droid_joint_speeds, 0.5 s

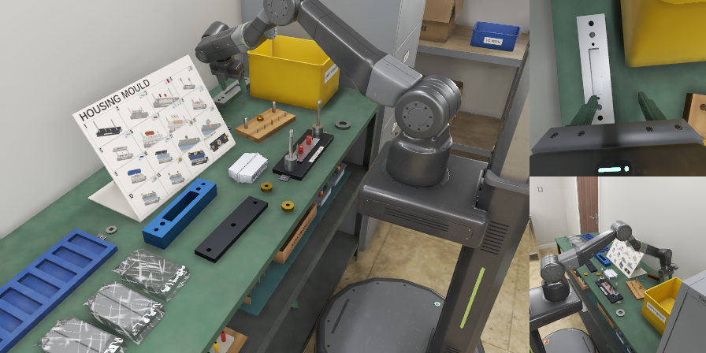R joints 10 72 41 -22 64 -91, 755 -259 57, 0 -34 -94, -100 -1 1, 72. Torso joints 520. Base. Camera -60 1014 761, 39 -71 -59, -88 -47 -2

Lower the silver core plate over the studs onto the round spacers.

[0.10, 0.32, -0.68, 0.05, 0.30, -0.23, 0.35, 0.000, 0.000, 0.000, 0.000]
